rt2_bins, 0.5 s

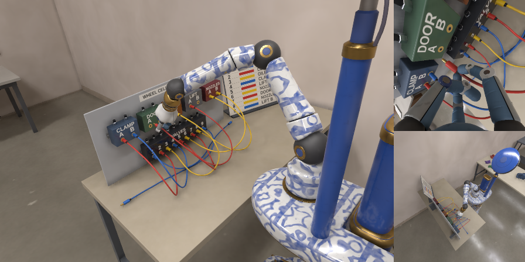R 634 183 245, 56 1 -83, -83 1 -56, 15, tips 0 29 102, 9 0 142, -10 1 143. Base. Camera -233 742 814, 65 -57 -51, -70 -71 -9

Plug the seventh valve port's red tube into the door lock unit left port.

0 151 129 112 128 147 120 255 128 128 128 128 128 128 128 128 128 128 128 128
